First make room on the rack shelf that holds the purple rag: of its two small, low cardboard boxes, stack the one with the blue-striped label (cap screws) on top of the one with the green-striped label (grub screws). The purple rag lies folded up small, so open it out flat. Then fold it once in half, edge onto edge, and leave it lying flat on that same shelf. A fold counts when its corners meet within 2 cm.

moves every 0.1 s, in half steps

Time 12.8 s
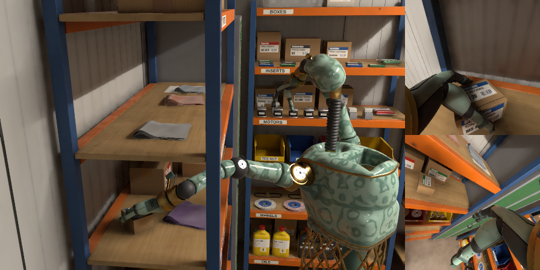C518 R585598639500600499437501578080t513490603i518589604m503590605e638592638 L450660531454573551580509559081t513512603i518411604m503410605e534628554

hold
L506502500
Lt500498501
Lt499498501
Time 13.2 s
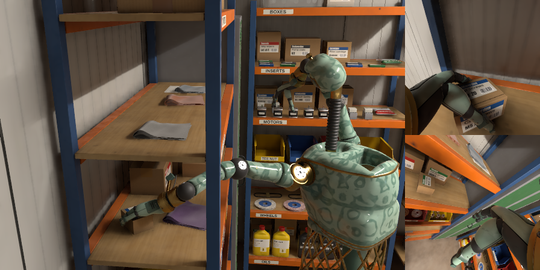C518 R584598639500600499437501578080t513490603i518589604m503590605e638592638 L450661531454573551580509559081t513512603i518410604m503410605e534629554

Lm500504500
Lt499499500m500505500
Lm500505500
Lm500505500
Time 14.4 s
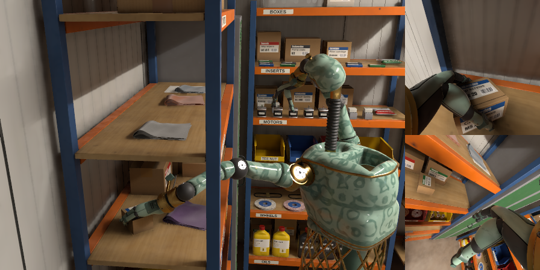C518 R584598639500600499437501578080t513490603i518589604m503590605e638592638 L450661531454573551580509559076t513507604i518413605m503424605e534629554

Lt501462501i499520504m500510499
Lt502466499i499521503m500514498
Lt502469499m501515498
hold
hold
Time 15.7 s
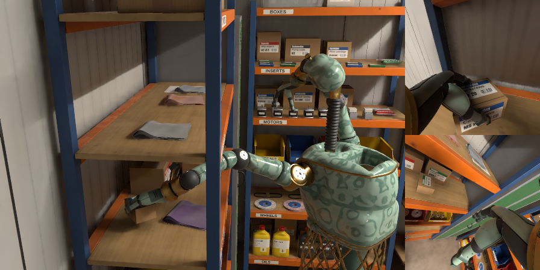C518 R585598640500600499437501578080t513490603i518589604m503590605e639592638 L453652532454573551580509559067t512501605i518418606m503425605e535622558

hold
hold
L512496504
L518494505
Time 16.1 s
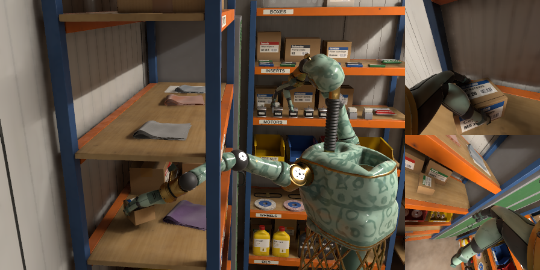C518 R584598639501600499437501578080t513490603i518589604m503590605e639592638 L452653532455573551580509559067t512501605i518418606m503424605e535622558

hold
L514494504500500500500
hold
hold
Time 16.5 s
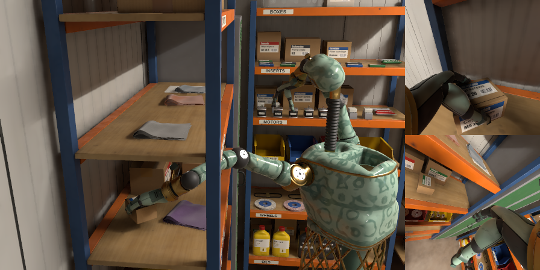C518 R585598639500600499437501578080t513490603i518589604m503590605e639592638 L454653532455573551580509559067t512501605i518418606m503425605e535621559

L508500500
Le504504484
Le507500478
Le507500478
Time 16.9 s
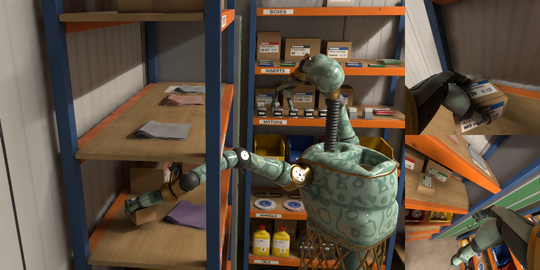C518 R584598639501600499437501578080t513490603i518589604m503590605e638592638 L453653532455573551581508559067t512501605i518418606m503424605e537620557

L516492506500498500500e508494488
L531488521500486502500e519460517
L547484537500476502500t504469499m500513498e531436543
L559480550500470500500e540434559
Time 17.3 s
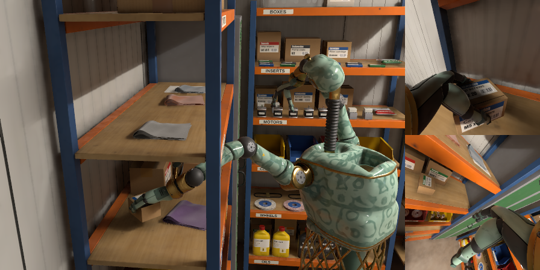C518 R584598639500600499437501578080t513490603i518589604m503590605e639592638 L457652536449573547574509566067t512501605i518418606m503424605e543609561

L566480556500466500500e544442567
L568482556500464500500
L568484554500462498500
L564486556500462498500
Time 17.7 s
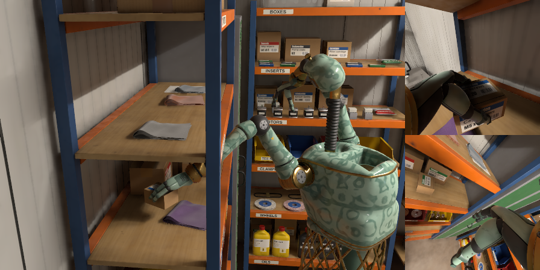C518 R585598640500600499437501578080t513490603i518589604m503590605e638592638 L471647548439573531553509584067t513501605i517418606m502425605e555597578

L562486562500464500500
L560484570502466500500e557486548
L556484574502470500500e553494544
L552488581502474498500e543502541
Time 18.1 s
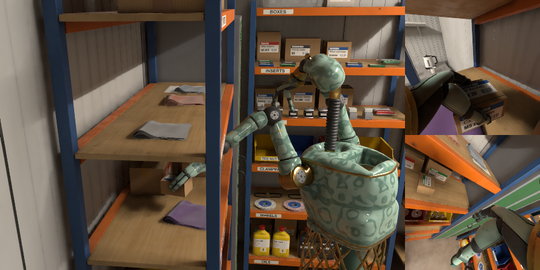C518 R584598639501600499437501578080t513490603i518589604m503590605e638592638 L483645562433573514529509595067t513501605i517418606m502425605e569594593

L544486585502478500500e535506533
L537488589502482500500e525508529
L529488591502486500500e515512528
L525490591502490500500e505512524
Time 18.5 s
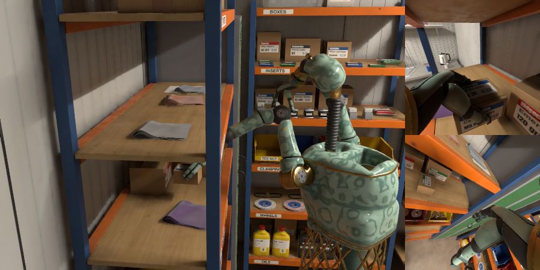C518 R585598639500600499437501578080t513490603i518589604m503590605e638592637 L490643579432573504516509598067t513501605i517418606m502425605e578596601

L521490591502492500500t503470499m501513499e499514522
L519490591502494502500e489514518
L519492591502496502500e480514517
L519492591502496502500e473518519
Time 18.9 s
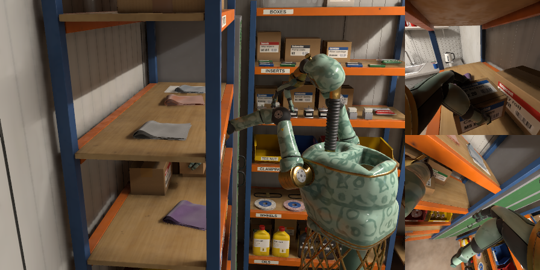C518 R584598639501600499437501578080t513490603i518589604m503590605e638592637 L495641601432573499509510599067t513501605i517418606m503425606e578599605

L519492591502496500500e467524523
L515494588502496500500e461530527
L508496584e459538531
L504500578504500502500
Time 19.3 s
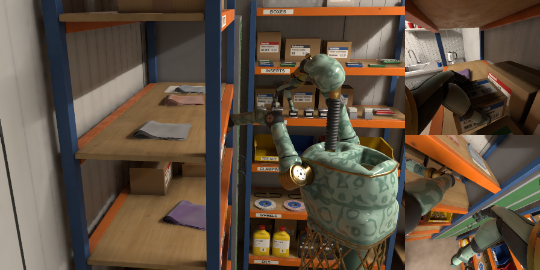C518 R584598640500600499437501578080t513490603i518589604m503590605e638592637 L497641618432573496506510599067t513501605i517418606m503425606e572604611

L504502572504500502500
L504502562
L503502552
L503500530t502470499
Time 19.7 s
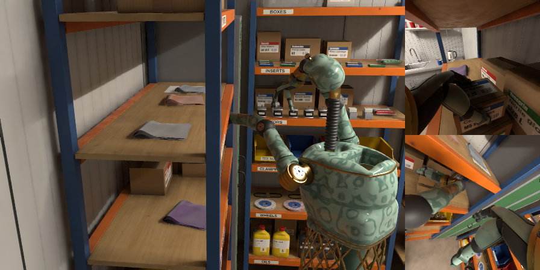C518 R584598640501600499437501578080t513490603i518589604m503590605e638592637 L498642635432573496505510599067t513501605i517418606m503425606e566615618

hold
hold
hold
L506506490
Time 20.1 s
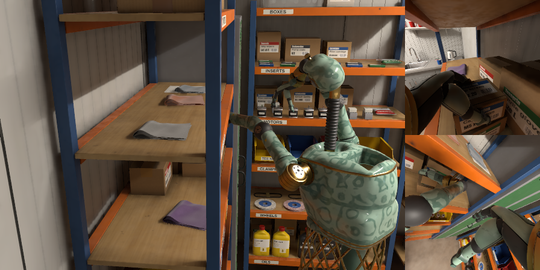C518 R584599640501600499437501578080t513490603i518589604m503590605e638592637 L497642637432573497505509599067t512501605i517418606m503425606e565617618

L506514488
L506514492
L506508496
hold
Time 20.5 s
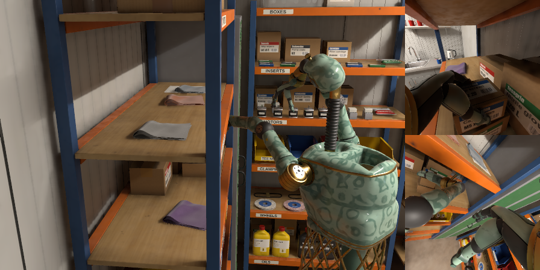C518 R584598640500600499437501578080t513490603i518589604m503590605e638592637 L497646636432573497505509599067t512501605i517418606m503424606e566616619

hold
L504498494
hold
hold
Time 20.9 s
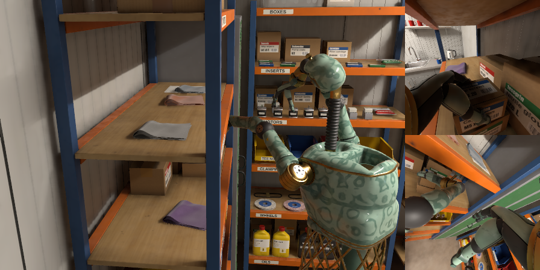C518 R585598640500600499437501578080t513490603i518589604m503590605e638592637 L497646636432573497505509599067t512501605i518418606m503425606e566616619

L502502494t502478501i500511502m500510499
Lt501493501i500504501m500503500
Lt500501500i500499500m500499500
Lt500501500i499499500m500498500
L502502492t500502501i499499500m500497500
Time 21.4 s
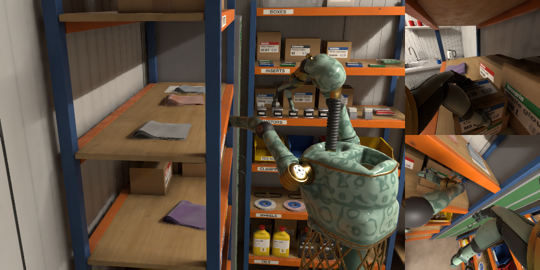C518 R585598640500600499437501578080t513490603i518589604m503590605e638592637 L497646636432573497505509599073t512504604i518414605m503423606e565617619

Lt500502500m500496500
Lt501504500i500499500m500488500
Lt501502499
Lt501502499i499498499m501493499
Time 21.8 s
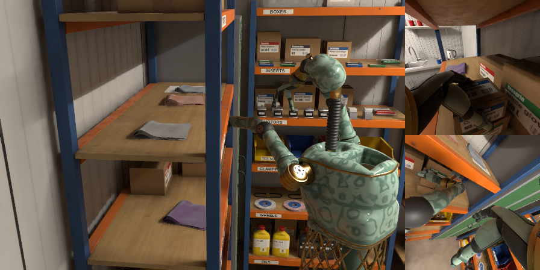C518 R585598640500600499437501578080t513490603i518589604m503590605e637592637 L497646636432573497505509599081t512510603i518412605m503413606e565617619

Lt501501500
hold
Li500499500
hold
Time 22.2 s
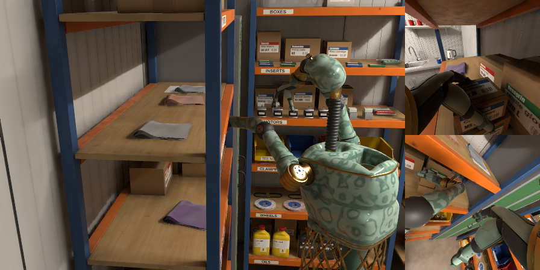C518 R585598639500600499437501578080t513490603i518589604m503590605e637592637 L497646636432573497505509599081t513512603i517410604m504411605e565617619

hold
Lt500499500i501501501
hold
Lt500498500i500502501
Lt500499500i500501500
hold
Lt499501500
Li500499500
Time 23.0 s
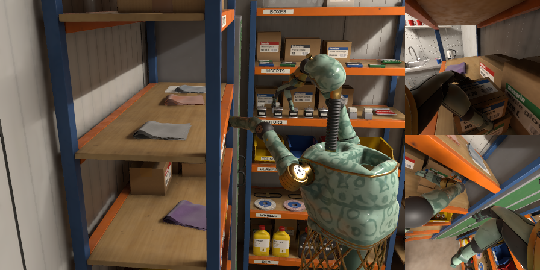C518 R584598639500600499437501578080t513490603i518589604m503590605e637592637 L497646635432573497505509599081t513510603i518412604m504411605e565617619

hold
hold
hold
hold
Le486504498
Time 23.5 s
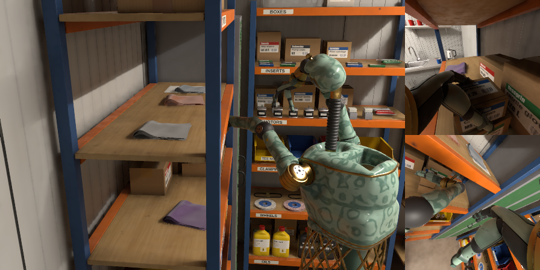C518 R585598639500600499437501578080t513490603i518589604m503590605e637592637 L497646635432573497505509599081t512511603i518410604m504411605e565617619

hold
Lt501499501e480502492
L508500496
L530492495i499501501e504486492
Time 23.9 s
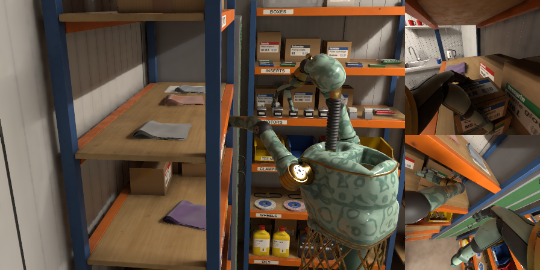C518 R584598640500600499437501578080t513490603i518589604m503590605e638592637 L498646636432573497505509599081t513512603i518410604m504411605e563615617

L556482495e526472491
L572476492t499498501e538466489
L578476488500498500500t499498501i500502501m500502500e536470489
L561488463492492490500i500501501e520474482
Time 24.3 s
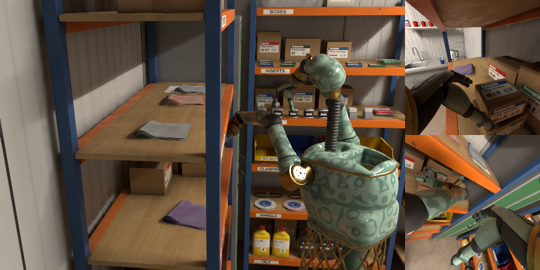C518 R585598639500600499437501578080t513490603i518589604m503590605e637592637 L512641633432573496505510599081t513509604i517412605m504411605e571607613

L534504429483486478500t500497501i500503501m500503500
L514516410479482472500t500495501i500506501
L504520400479482472500t500496501i500501500m500502500
L497520396479486473500t500497500i500501499m500504500
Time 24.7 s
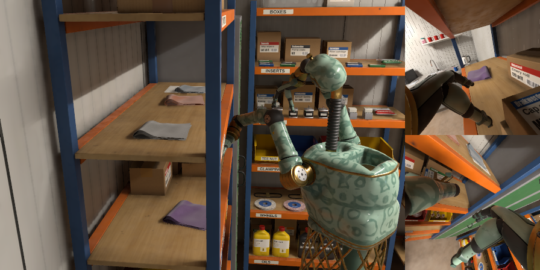C518 R585598640500600499437501578080t513490603i518589604m503590605e637592637 L515644616447582479497522597076t513505605i517419607m504414605e571601606

L493520394479492473500t500496500i501498499m500505500e485484470
L491516394481498475500i501498499m500505500
L487512396485504476500t500496500i500500498m500505500
L481512397487508476500t500499500i500500499m500501500
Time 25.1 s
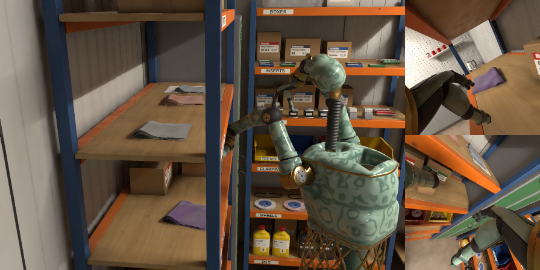C518 R584598639500600499437501578080t513490603i518589604m503590605e637592637 L512649593464587467501536593068t513501605i518420607m504420605e568596597

L477514397487512478500t500493501i500499500m500503500
L473514397487516478500t500499500i500497499e472490445
L473512399489516478500t500498499i500505499m500505500e474494443
L475514399493514480500i500506499m500505500e485496454
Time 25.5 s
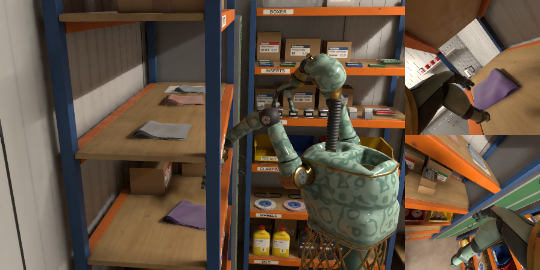C518 R584598639500600499437501578080t513490603i518589604m503590605e637592637 L506652567477590463519542589061t513497605i517423607m504424605e564594585

L477516397501512480500t500498499i500505498m500505500e493498468
L483516398513508482500t500495500i500505499m500505500e497496468
L489516404526504485500t500492500i500501500m500503500e495498456
L496516418534500489500t500497500i500502500m500502500e493500452
